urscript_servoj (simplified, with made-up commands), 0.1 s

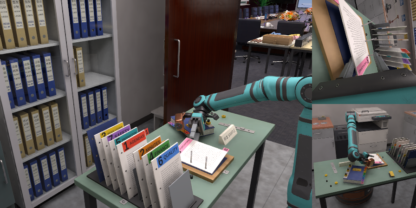R joints -2 0 119 53 101 -31, 505 191 67, -47 77 -43, -11 43 90, 54. Base. Camera -248 1011 695, 72 -58 -38, -62 -78 0
servoj([-0.0333, -0.0062, 2.0698, 0.9322, 1.7573, -0.5423])
rq_move(130)
set_base([0.000, 0.000, 0.0000])

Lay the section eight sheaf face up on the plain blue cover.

servoj([-0.0157, -0.0114, 2.0513, 0.8451, 1.7350, -0.5257])
set_base([0.000, 0.000, -0.0001])
